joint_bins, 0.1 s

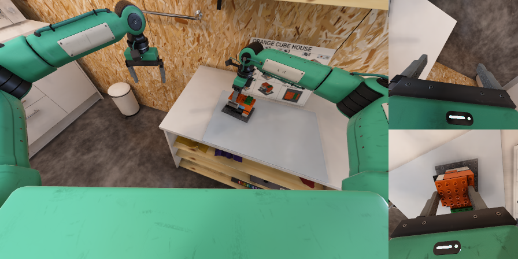R joints 85 38 -87 86 -94 89 -9, 664 -215 115, 1 0 -100, 84 -54 1, 63. L joints 96 39 -85 94 95 -98 55, 619 200 236, 0 0 -100, 0 100 0, 110. Torso joints 555. Base. Camera 126 1 574, 57 1 -82, 1 -100 0

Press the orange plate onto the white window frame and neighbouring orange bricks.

128 128 128 128 128 128 128 123 128 128 128 128 128 128 128 255 128 128 128 128
